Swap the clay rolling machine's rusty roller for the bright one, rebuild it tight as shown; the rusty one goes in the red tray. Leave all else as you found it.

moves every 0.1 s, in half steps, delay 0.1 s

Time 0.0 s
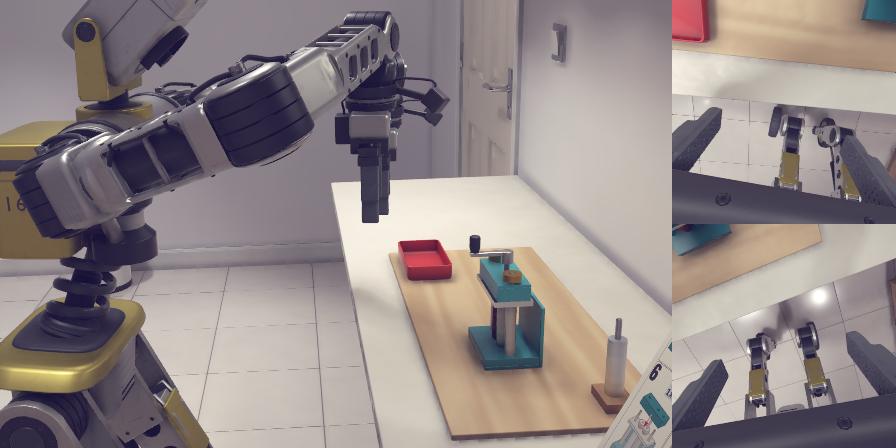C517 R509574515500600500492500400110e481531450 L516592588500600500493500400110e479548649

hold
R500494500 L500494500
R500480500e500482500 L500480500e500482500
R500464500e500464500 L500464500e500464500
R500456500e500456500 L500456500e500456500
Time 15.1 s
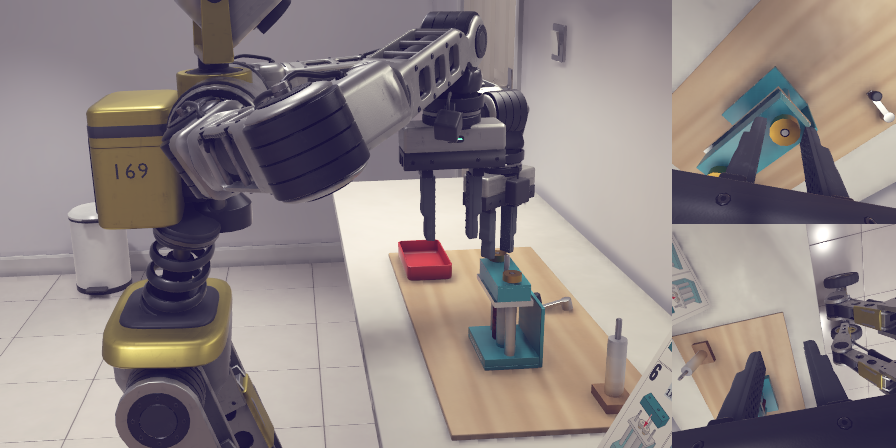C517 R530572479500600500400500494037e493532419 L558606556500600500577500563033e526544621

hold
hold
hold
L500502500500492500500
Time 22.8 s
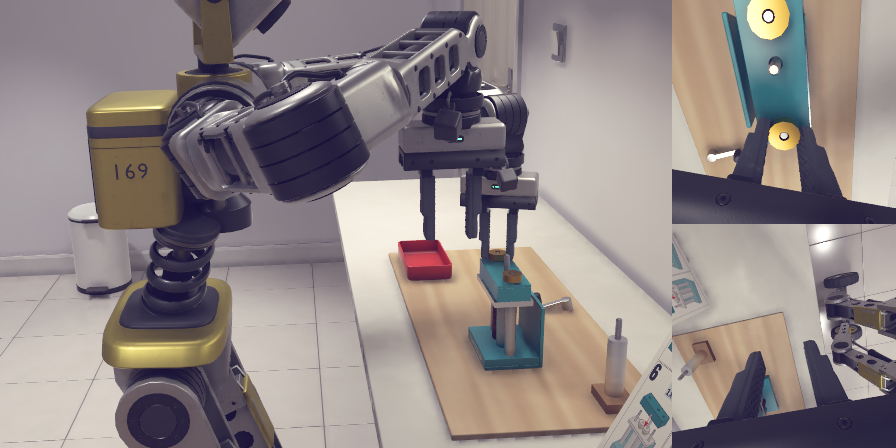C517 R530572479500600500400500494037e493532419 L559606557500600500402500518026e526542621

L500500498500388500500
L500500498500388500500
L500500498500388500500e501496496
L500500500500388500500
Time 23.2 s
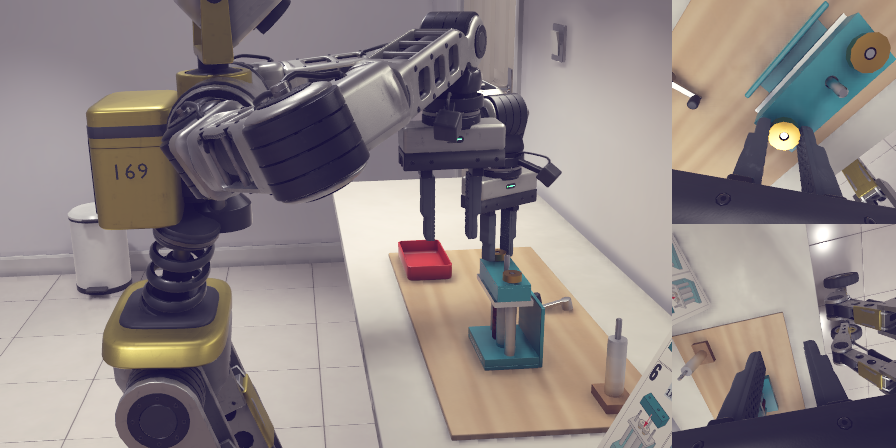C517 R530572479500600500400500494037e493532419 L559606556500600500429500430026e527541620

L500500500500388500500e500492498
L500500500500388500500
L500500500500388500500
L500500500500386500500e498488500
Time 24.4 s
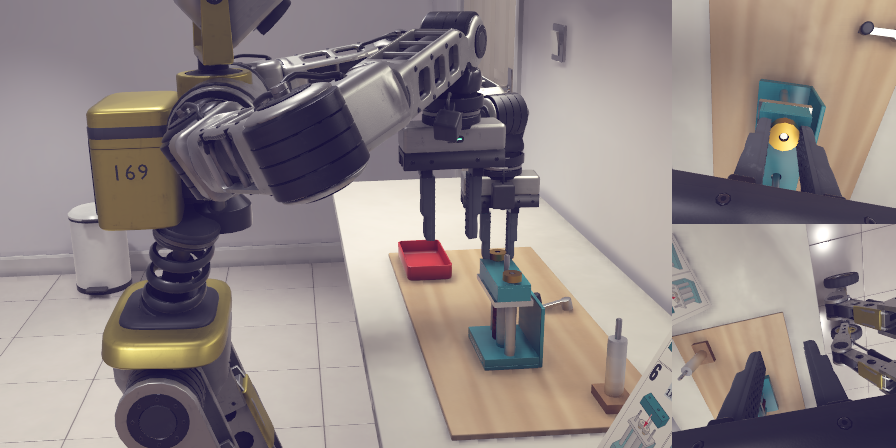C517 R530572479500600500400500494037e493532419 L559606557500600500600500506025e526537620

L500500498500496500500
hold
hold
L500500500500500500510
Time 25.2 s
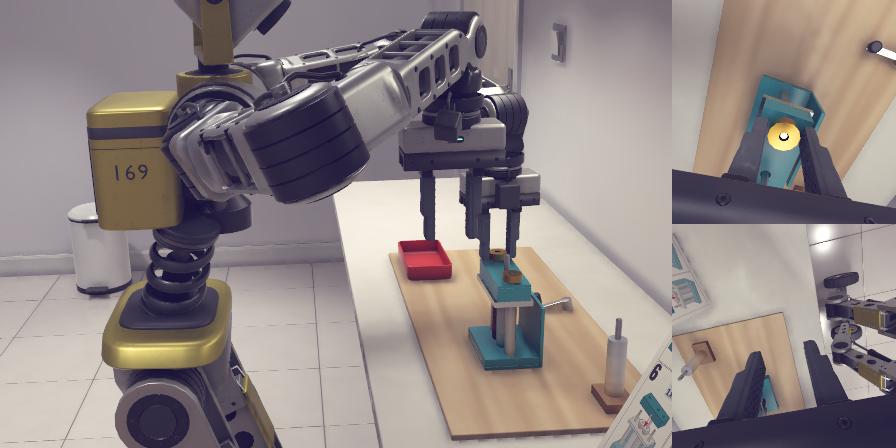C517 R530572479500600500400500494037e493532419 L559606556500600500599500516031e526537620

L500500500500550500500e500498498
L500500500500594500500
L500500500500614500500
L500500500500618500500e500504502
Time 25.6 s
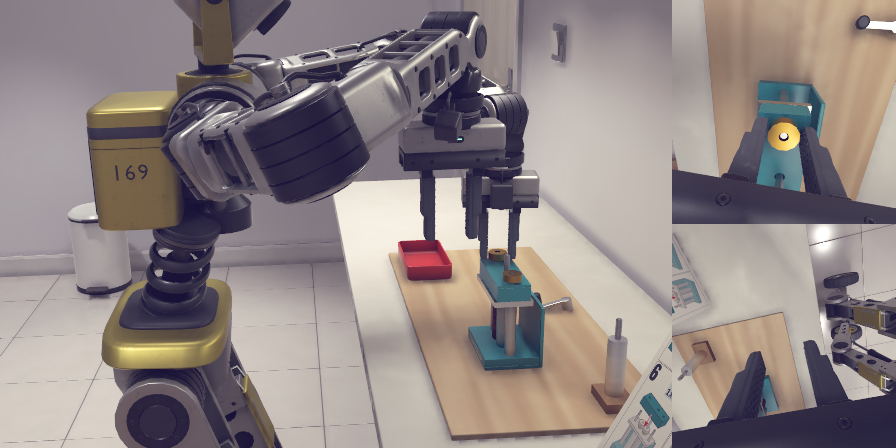C517 R530572479500600500400500494037e493532419 L559606556500600500598500479031e526537620

L500500500500620500500
L500500500500620500500
L500500500500618500500e502508499
L500500500500618500500
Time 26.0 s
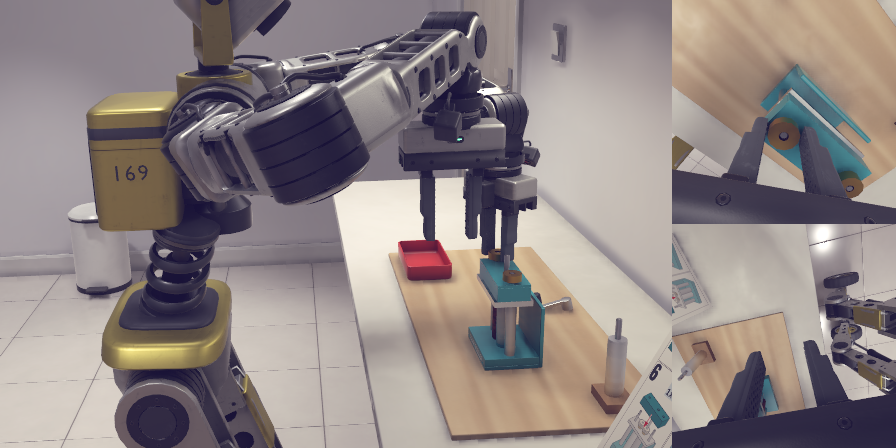C517 R530572479500600500400500494037e493532419 L559606556500600500535500406031e526539620

L500500500500618500500
L500502500500618500500e500504500
L500500500500618500500
L500498500500620500500
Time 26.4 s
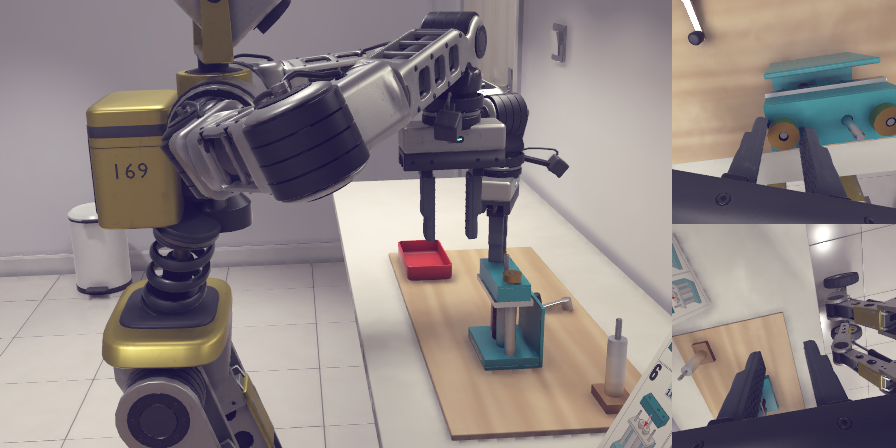C517 R530572479500600500400500494037e493532419 L559606556500600500458500409031e526540620

L500500500500620500500e500502500
L502500500500618500500
L500500500500618500500
L500500500500618500500
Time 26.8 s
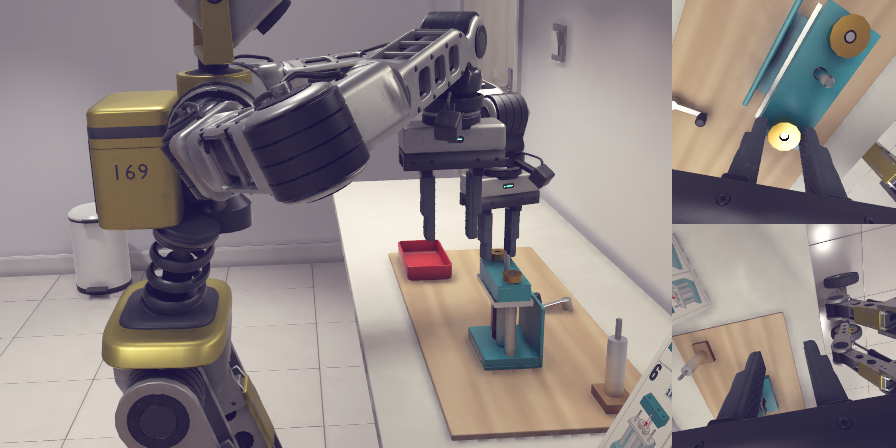C517 R530572479500600500400500494037e493532419 L559606556500600500401500487031e526542621

L500500500500620500500e500502500
L500500500500620500500
L500500500500618500500e500500500
L500502500500618500500
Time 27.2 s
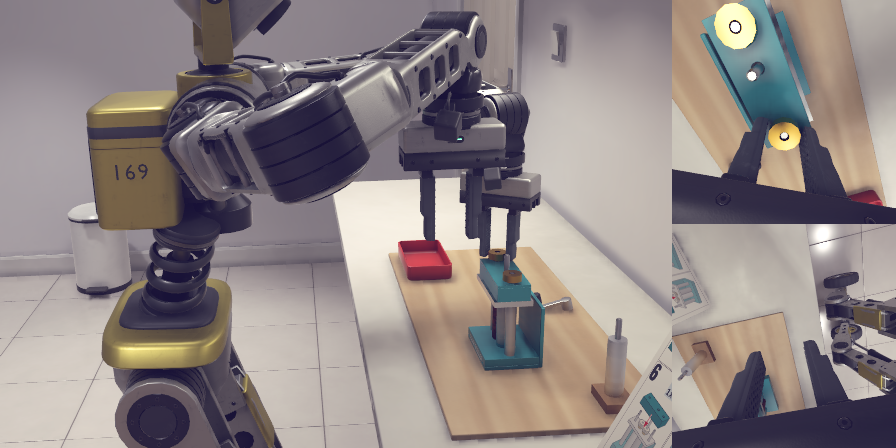C517 R530572479500600500400500494037e493532419 L559606556500600500428500570031e527542621

L500500500500618500500
L500500500500618500500e500502500
L500500500500620500500
L500500500500614500500
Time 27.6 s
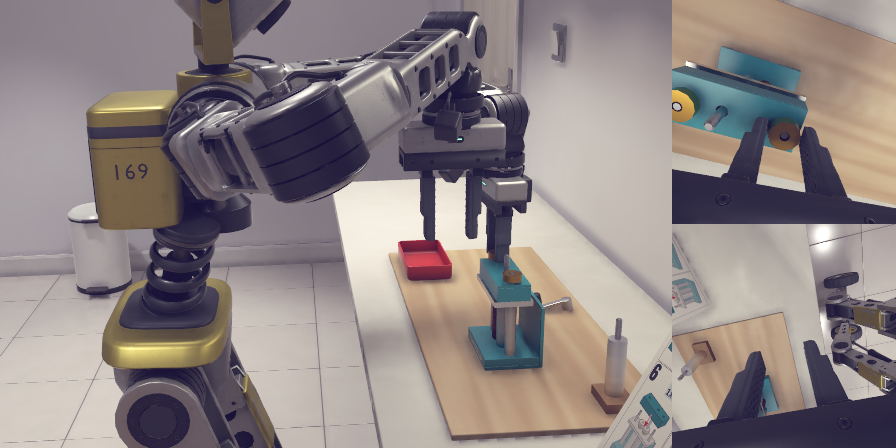C517 R530572479500600500400500494037e493532419 L559606556500600500498500600031e527543621

L500500500500580500500e500500500
L500500500498544500469
L500500500498518500500
hold
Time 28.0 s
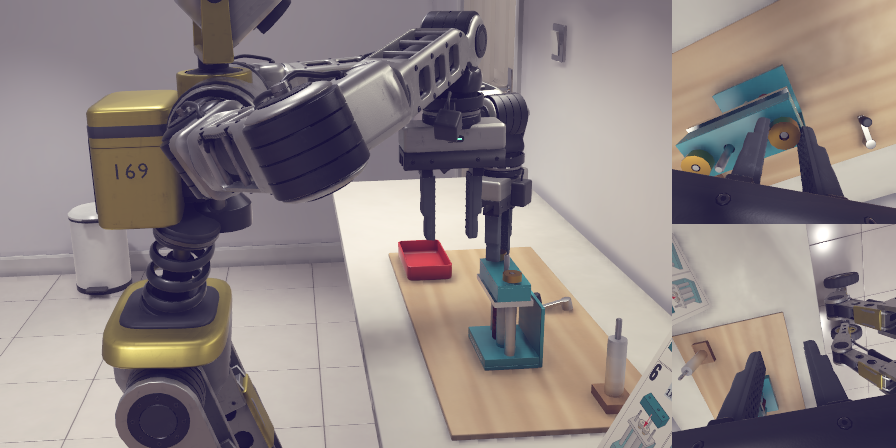C517 R530572479500600500400500494037e493532419 L559606556500600500557500582025e527543621

L500500500500500500500
L500500500500492500500
L500500500500450500500
L500500500500406500500e500496498
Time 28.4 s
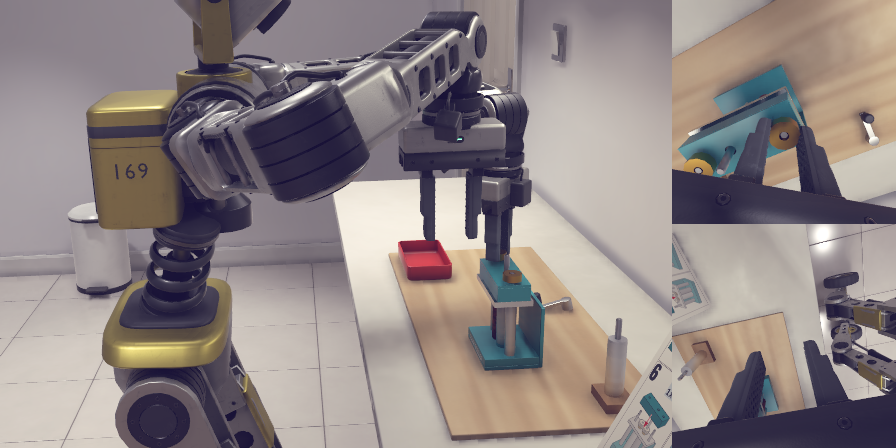C517 R530572479500600500400500494037e493532419 L559606556500600500557500582025e527544621

L500500500500386500500
L500500500500382500500e500494498
L500500500500380500500
L500500500500380500500
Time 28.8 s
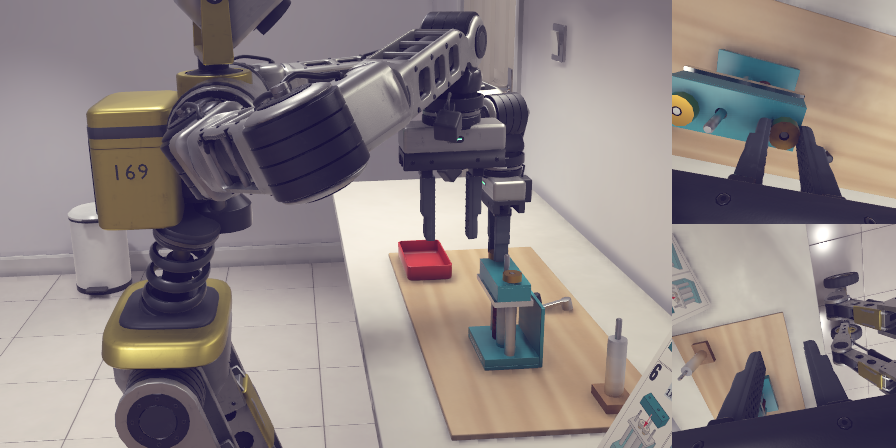C517 R530572479500600500400500494037e493532419 L559606556500600500481500598025e526543621

L500500500500382500500e500496498
L500500500500382500500
L500500500500380500500e501490496
L500500500500380500500
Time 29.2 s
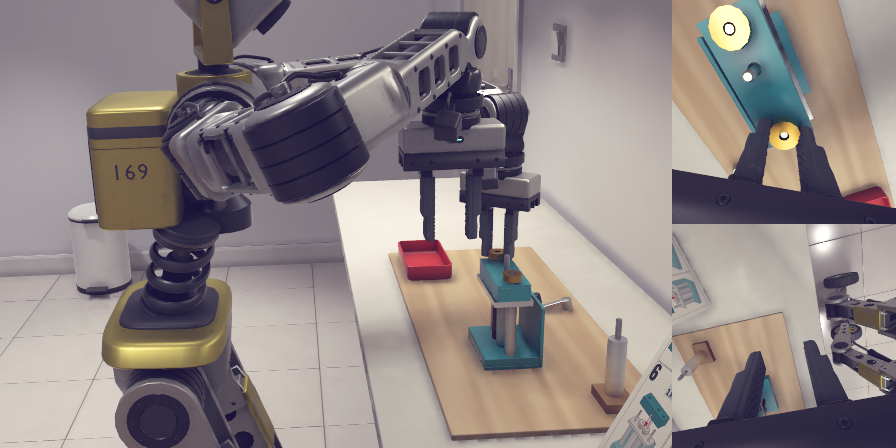C517 R530572479500600500400500494037e493532419 L559606557500600500407500536025e526541621

L500500498500382500500
L500500498500382500500
L500500498500380500500e501492496
L500500498500380500500
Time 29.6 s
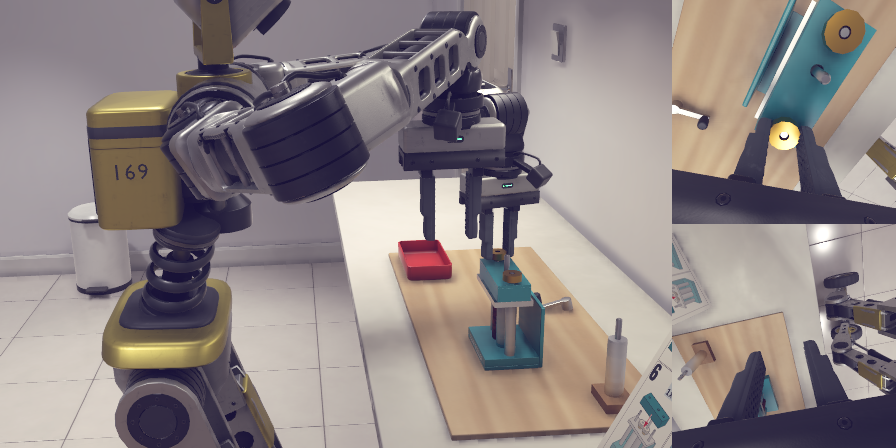C517 R530572479500600500400500494037e493532419 L558606557500600500409500460025e526541621

L500500500500382500500
L500500500500382500500e501494496
L500500500500382500500
L500500500500380500500
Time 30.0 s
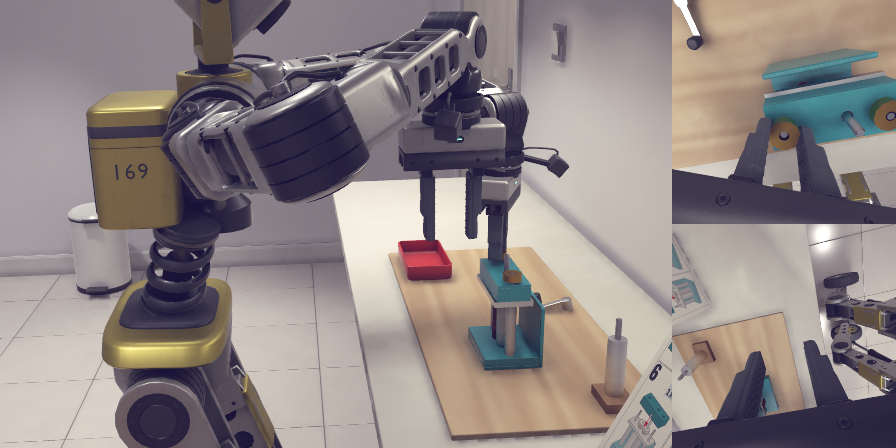C517 R530572479500600500400500494037e493532419 L558606556500600500475500403025e526540620

L502500500502380500500e501492494
L502500500502382500500
L502500500500382500500e499486498
L500500500500380500500
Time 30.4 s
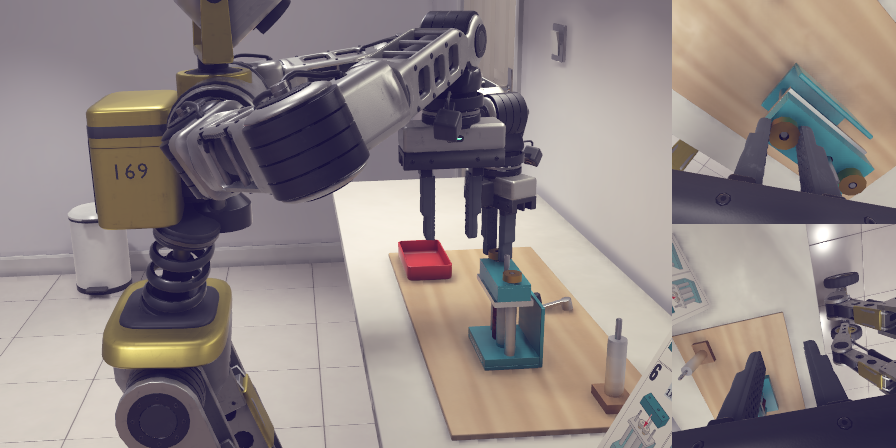C517 R530572479500600500400500494037e493532419 L558606556500600500568500427025e526538620

L500500500502380500500
L500500500502390500500
L500500500500432500500
L500500500500476500500
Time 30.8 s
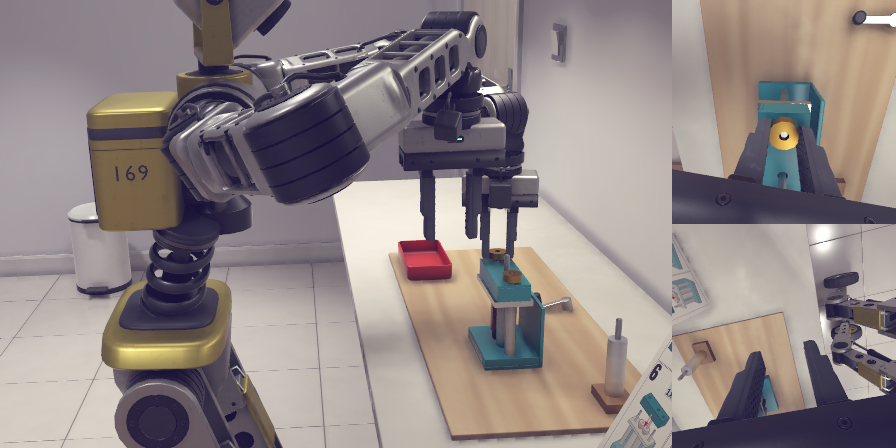C517 R530572479500600500400500494037e493532419 L559606556500600500600500501025e526537620

hold
hold
L500500500500500500510
L500500500500500500506
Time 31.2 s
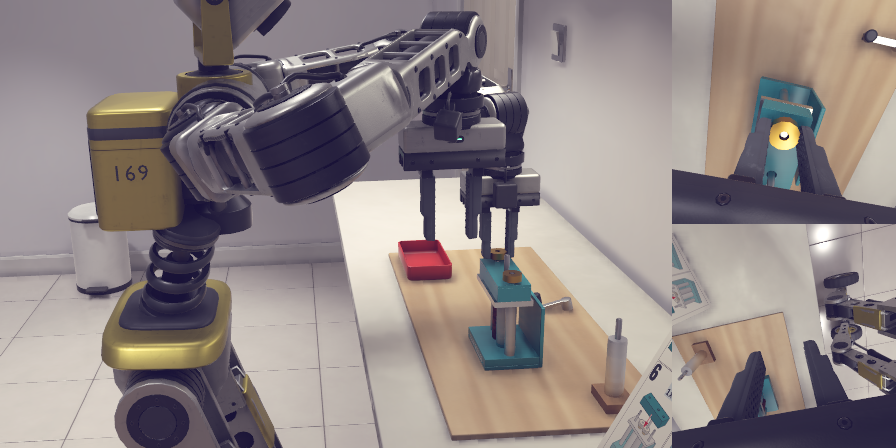C517 R530572479500600500400500494037e493532419 L559606556500600500600500505025e526537620

hold
hold
L500500500500508500500
L500500500500550500500e500498500
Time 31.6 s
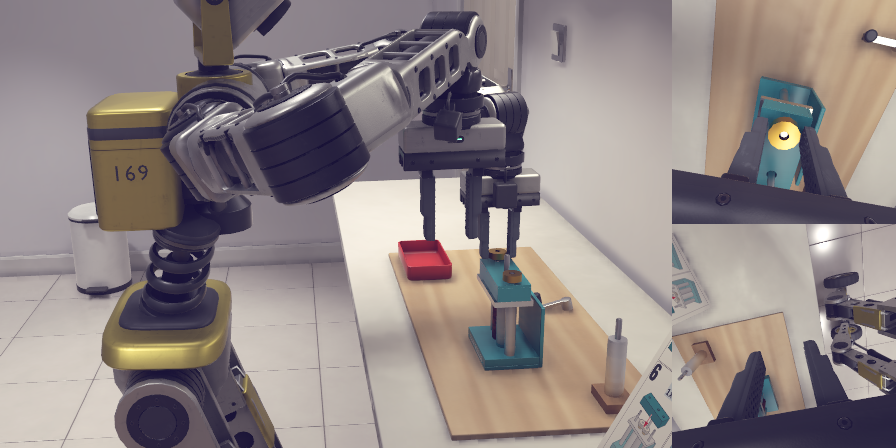C517 R530572479500600500400500494037e493532419 L559606556500600500600500503031e526537620

L500500500500594500500
L500500500500614500500
L500502502500618500500e500504502
L500500500500618500500
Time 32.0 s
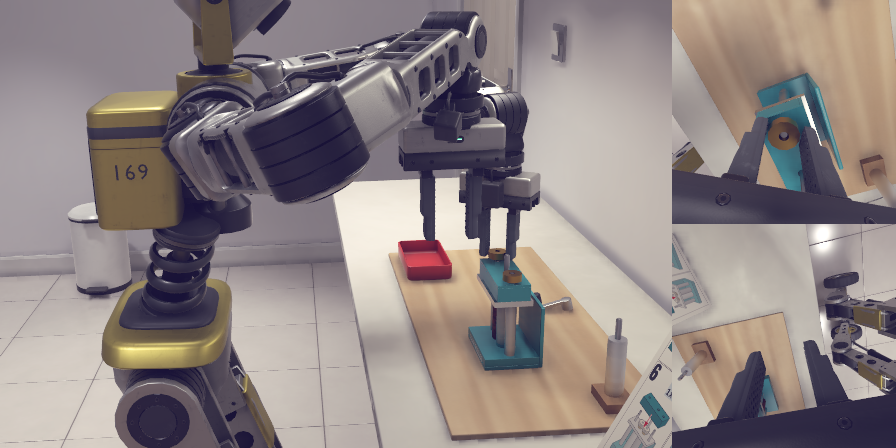C517 R530572479500600500400500494037e493532419 L559606556500600500580500440031e526538620

L500498500500620500500
L500500500500620500500
L500502500500618500500e503504497
L500500500500618500500
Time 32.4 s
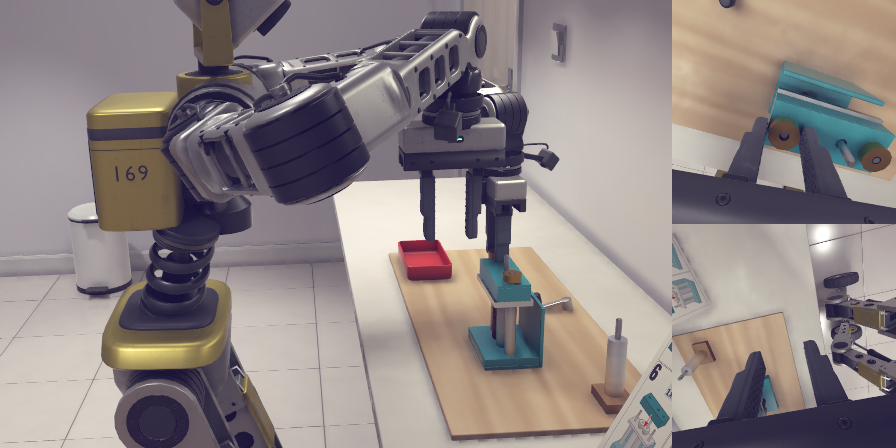C517 R530572479500600500400500494037e493532419 L559606556500600500491500400031e526539620

L500500500500618500500
L500502500502618500500
L502500500500620500500e500502498
L500498500500620500500
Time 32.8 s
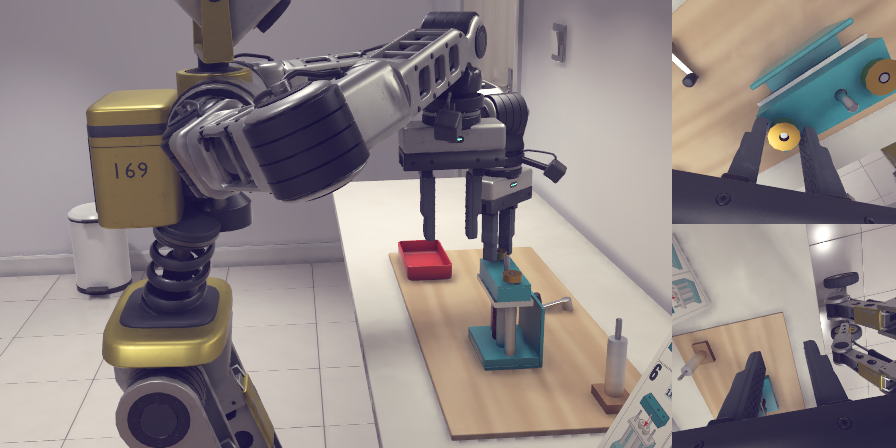C517 R530572479500600500400500494037e493531419 L559606556500600500423500436031e526541620

L500498500500618500500
L500500500500618500500e500502500
L500502500500618500500
L500500500500620500500
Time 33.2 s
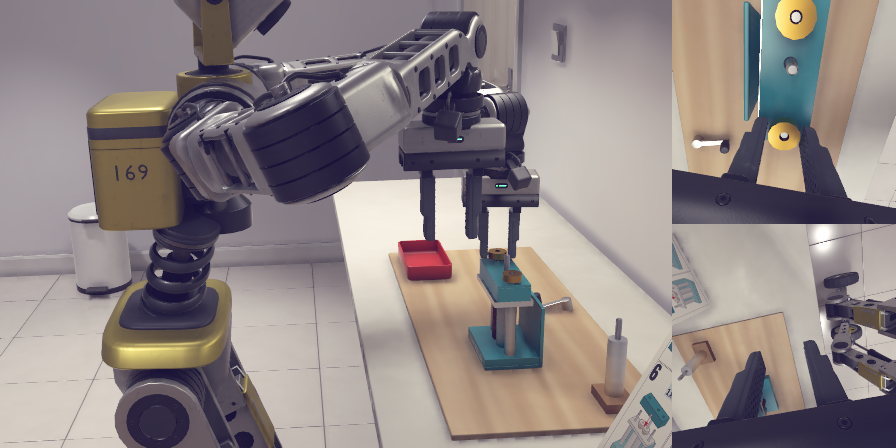C517 R530572479500600500400500494037e493532419 L559606556500600500402500520031e526542621

L500500500500620500500e500502500
L500500500500618500500
L500500500500618500500
L500500500500618500500e500504502
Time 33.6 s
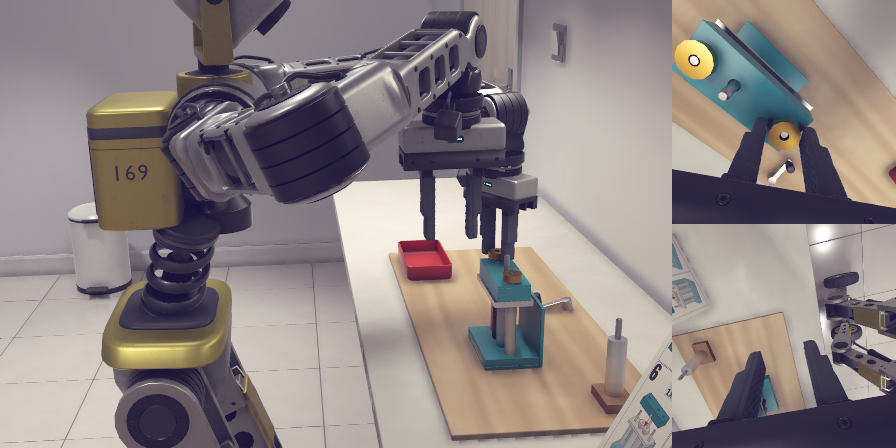C517 R530572479500600500400500494037e493532419 L559606556500600500465500594031e526543621

L500500500500618500500
L500500500500620500500e500500500
L500500500500614500500
L500500500500580500500
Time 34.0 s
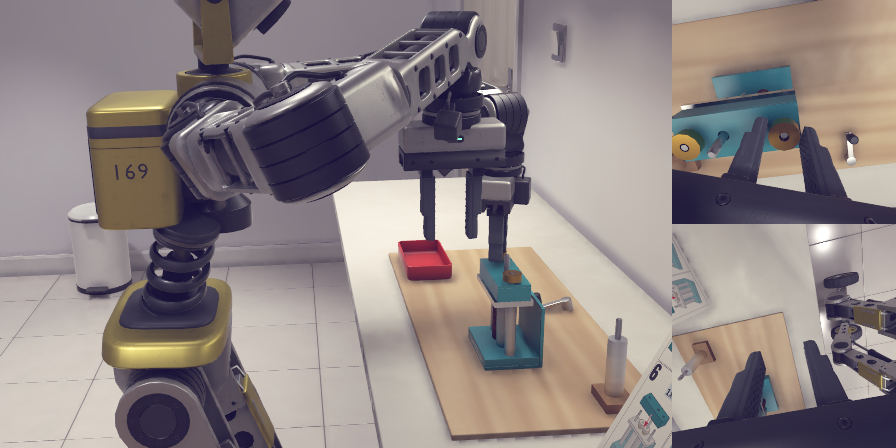C517 R530572479500600500400500494037e493532419 L559606556500600500541500591031e527543621

L500500500500544500469
L500500500500518500500
hold
hold
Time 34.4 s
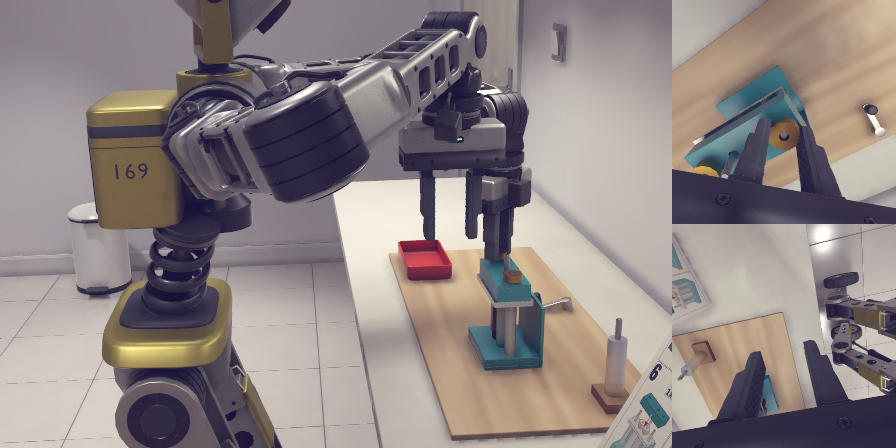C517 R530572479500600500400500494037e493532419 L559606556500600500567500575025e527544621

L500500500500492500500
L500500500500450500500e500494498
L500500500500406500500
L500500500500386500500
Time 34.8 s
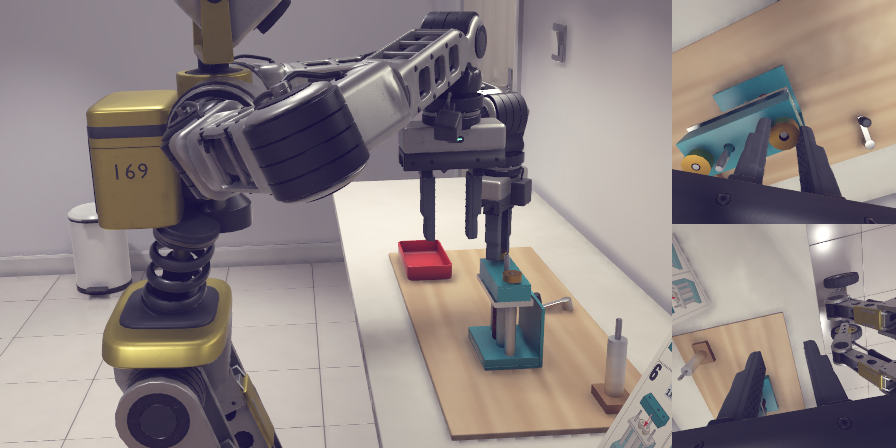C517 R530572479500600500400500494037e493532419 L559606556500600500535500594025e527543621

L500500500500382500500e500494498
L500500500500380500500
L500500500500380500500
L500500500500382500500e500494498
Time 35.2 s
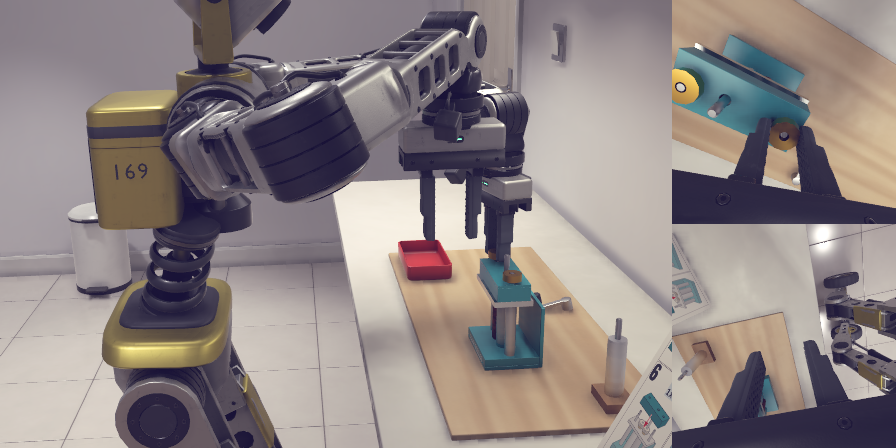C517 R530572479500600500400500494037e493532419 L559606556500600500459500591025e527543621

L500500500500382500500
L500500500500380500500
L500500500500380498500e500494498
L500500500500382500500
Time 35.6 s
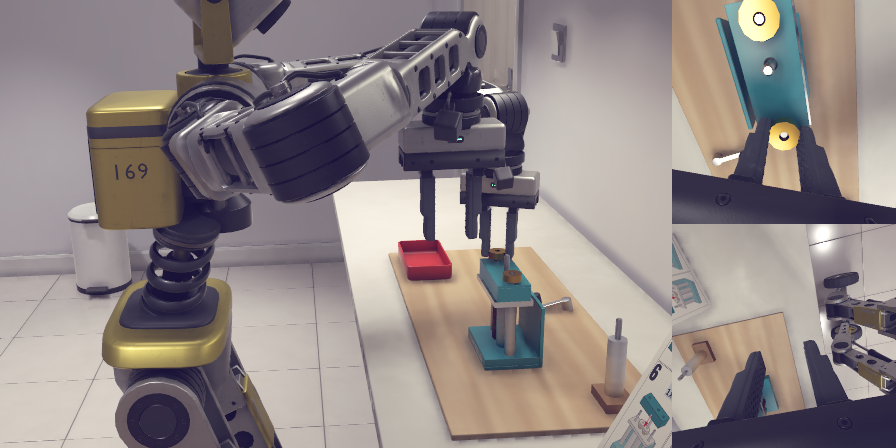C517 R530572479500600500400500494037e493532419 L559606556500600500403500524025e526542621

L500500500500382500500
L500500500500380500500e501492496
L500500500500380500500
L500500500502382500500
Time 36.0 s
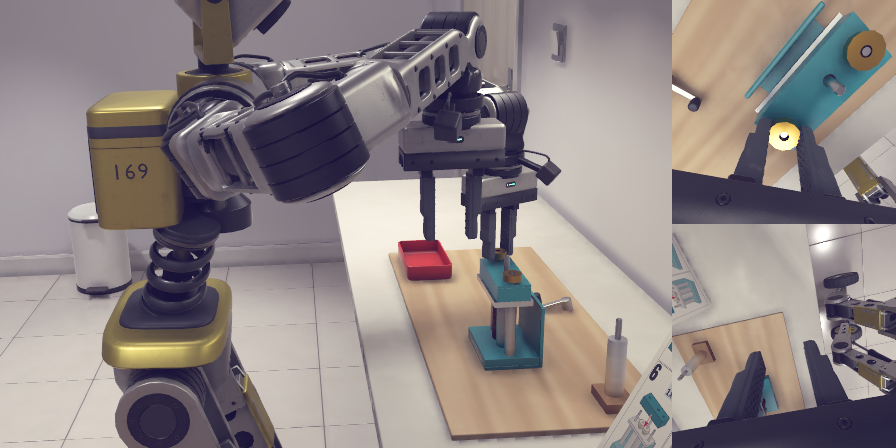C517 R530572479500600500400500494037e493532419 L558606556500600500428500431025e526540621

L500500500502382500500e501492494
L500500500500382500500
L500500500500382500500
L500500500502380500500e501494494
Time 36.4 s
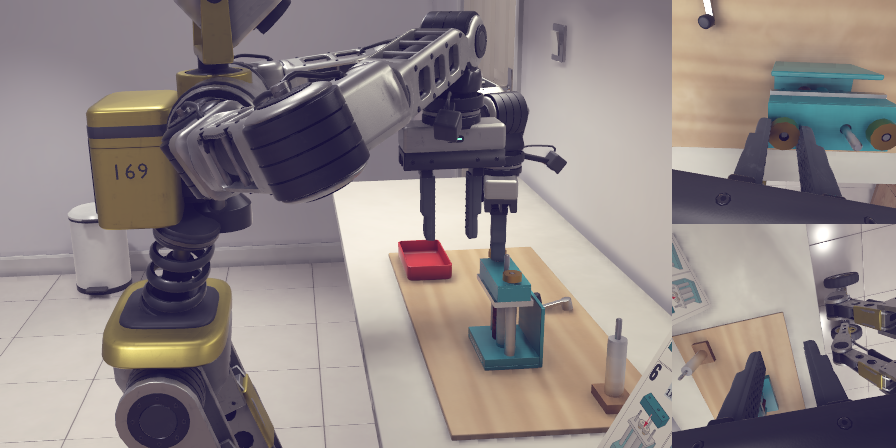C517 R530572479500600500400500494037e493532419 L558606556500600500497500400025e526539620

L500500500502380500500
L500500500502382500500e499486498
L500500500500382500500
L500500500500380500500
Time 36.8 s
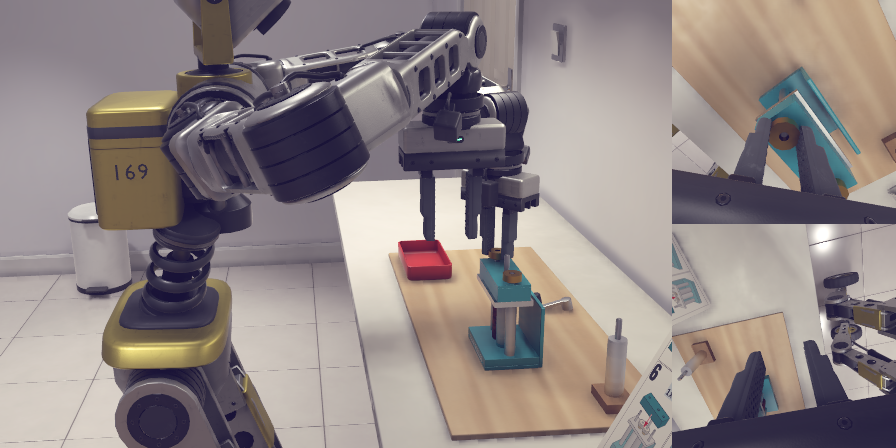C517 R530572479500600500400500494037e493532419 L558606556500600500577500436025e526538620

L500500500502388500500
L500500500502432500500
L500500500500476500500
hold
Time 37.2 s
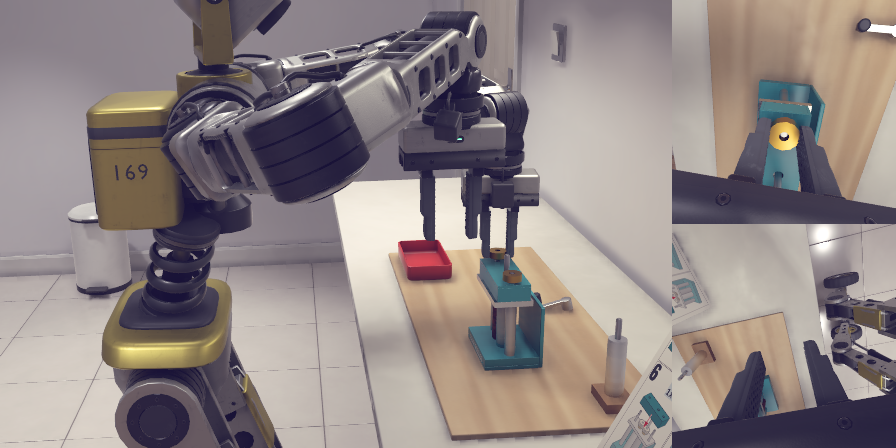C517 R530572479500600500400500494037e493532419 L559605556500600500600500495025e526537620

hold
L500500500500500500510
L500500500500500500506
hold
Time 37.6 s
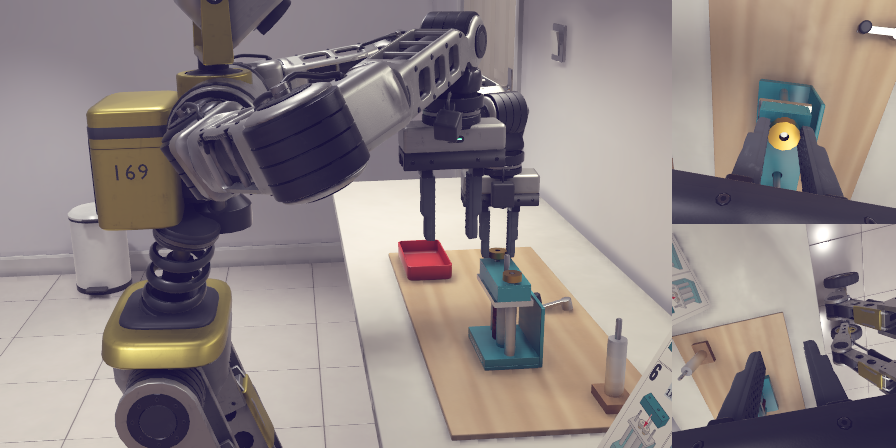C517 R530572479500600500400500494037e493532419 L559605556500600500600500495031e526537620

hold
L500500500500508500500
L500500500500550500500e500496498
L500500500500594500500
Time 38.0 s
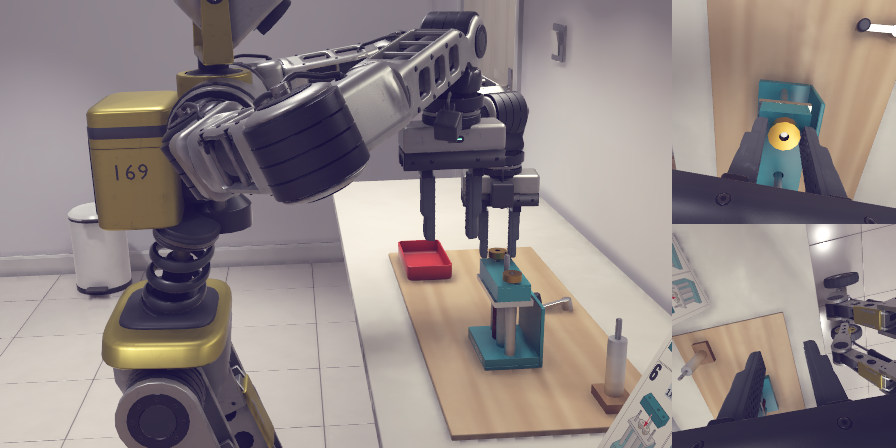C517 R530572479500600500400500494037e493532419 L559606556500600500598500479031e526537620

L500500500500614500500
L500500500500618500500e499506504
L500500500500620500500
L500500500500620500500
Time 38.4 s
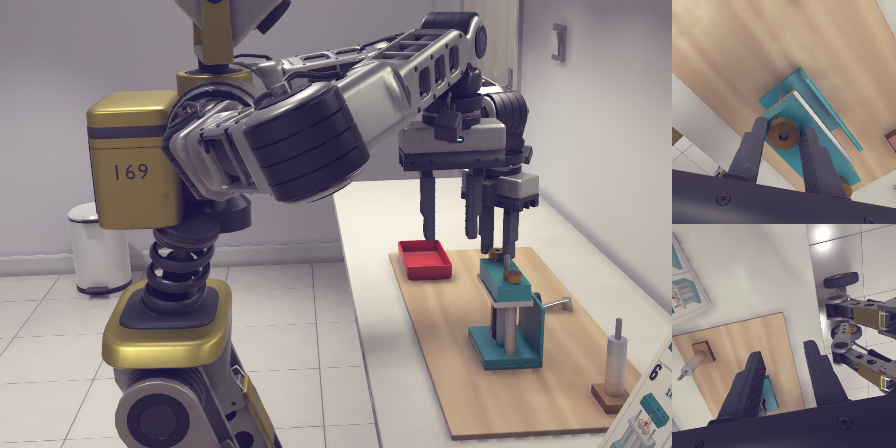C517 R530572479500600500400500494037e493532419 L559605556501600500546500411031e526538620

L500500500500618502500e500504502
L500500500502618500500
L500500500500620500500
L500500500500620500500
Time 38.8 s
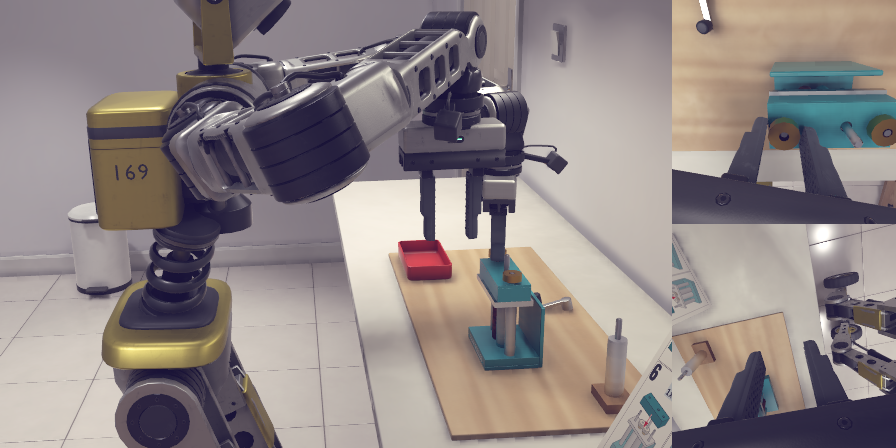C517 R530572479500600500400500494037e493532419 L558605556500600500459500409031e526540620

L500500500500618500500e500502500
L500500500500618500500
L500500500500618500500
L500500500500618500500e500502500
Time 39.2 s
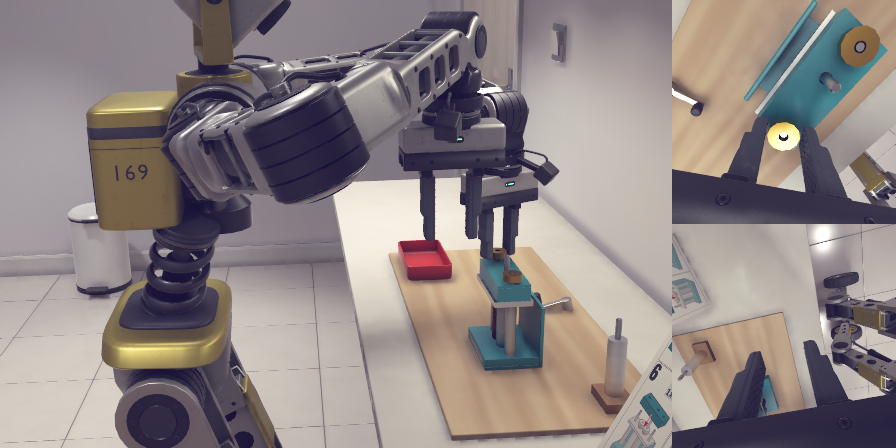C517 R530572479500600500400500494037e493532419 L558605556500600500403500475031e526542621

L500500500500620500500
L500500500500620500500
L500502500500618500500e500502500
L500500500500618500500
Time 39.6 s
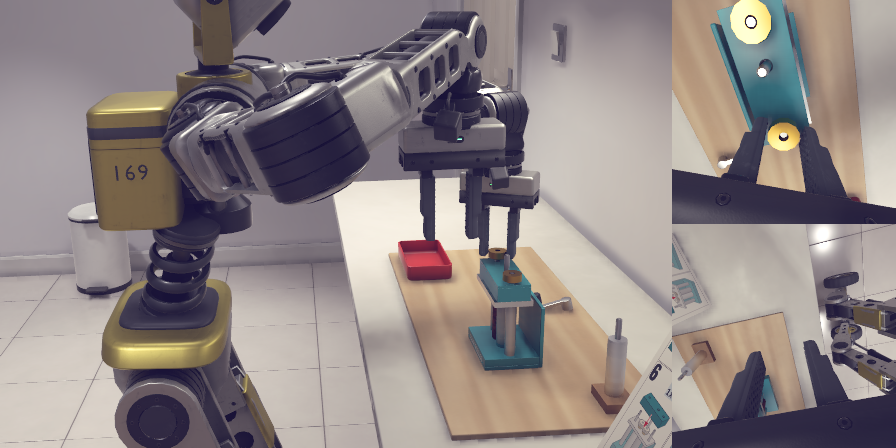C517 R530572479500600500400500494037e493532419 L558606556500600500420500560031e526542621

L500500500500618500500
L500500500500614500500e500502500
L500500500500594500500
L500500500500566500500
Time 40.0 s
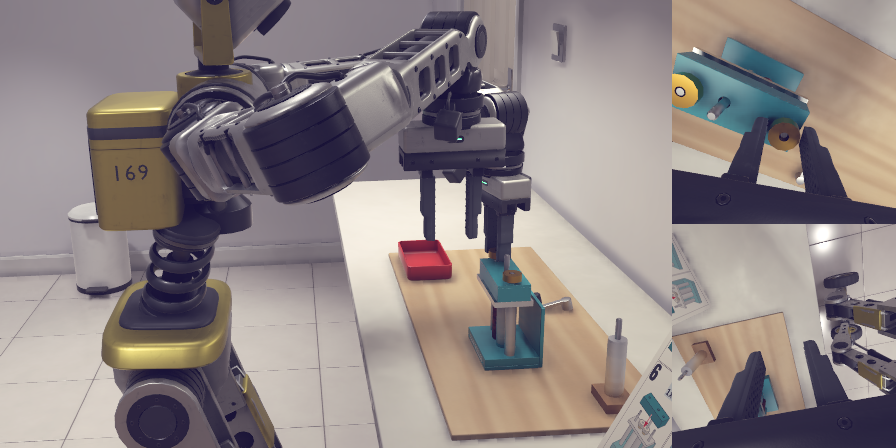C517 R530572479500600500400500494037e493532419 L559605556500600500489500599031e526543621

L500500500500536500500
L502500500500512500469
L500500500
hold
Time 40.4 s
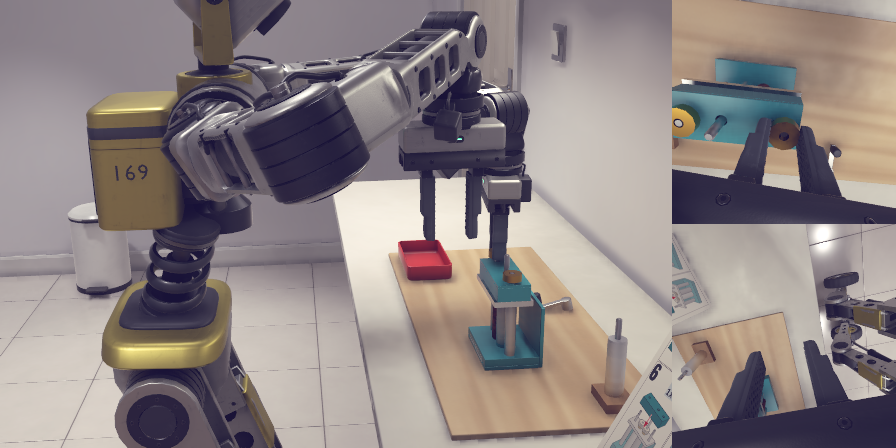C517 R530572479500600500400500494037e493532419 L559605556500600500505500600025e526543621

hold
L500500500500490500500
L500500500500450500500
L500500500500406500500e500492498
L500500500500386500500
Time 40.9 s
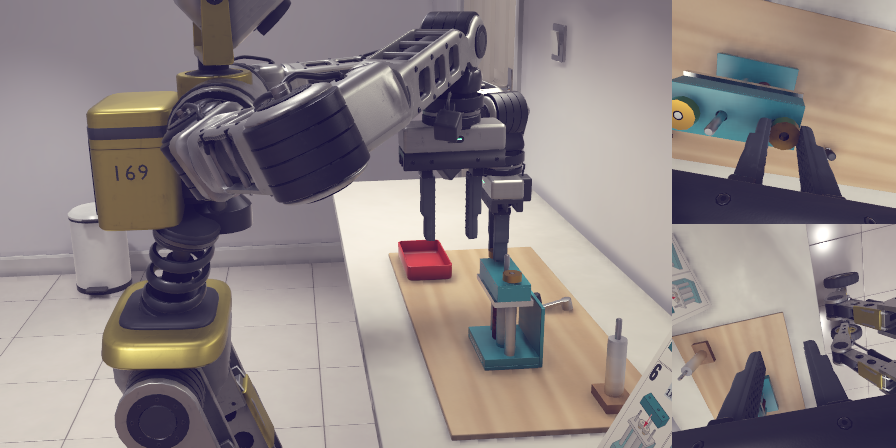C517 R530572479500600500400500494037e493532419 L559605556500600500489500599025e526543621

L500500500500384500500
L500500500500384500500
L500500500500382500500e501490496
L500500500500382500500
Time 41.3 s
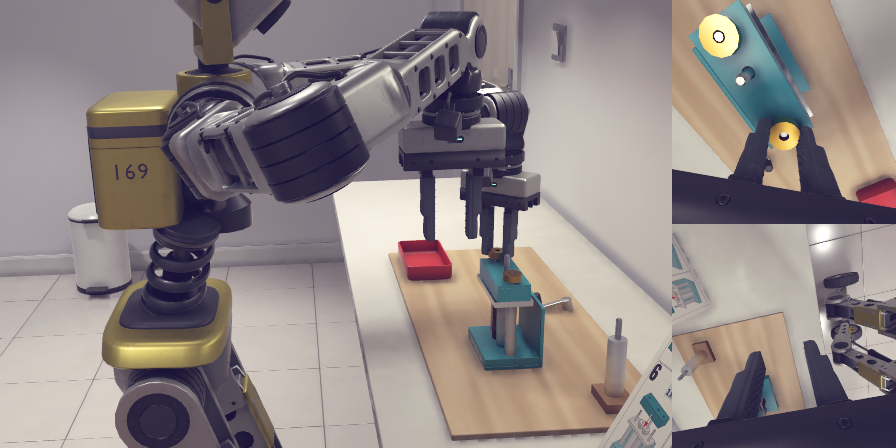C517 R530572479500600500400500494037e493532419 L559605556500600500417500556025e526543621

L500500500500382500500
L500500500500382500500
L500500500502382500500e501494496
L500500500502384500500
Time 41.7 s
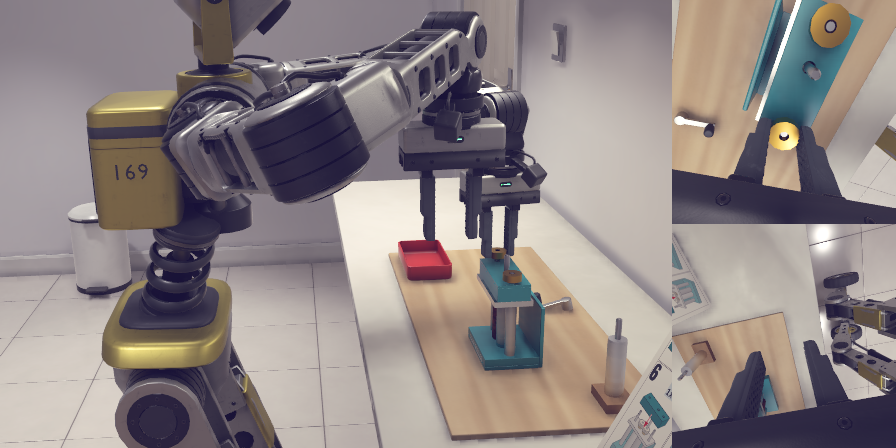C517 R530572479500600500400500494037e493532419 L559605556500600500408500460025e526541621

L500500500500384500500e501492496
L500500500500382500500
L500500500502382500500
L500500500500382500500e501490494
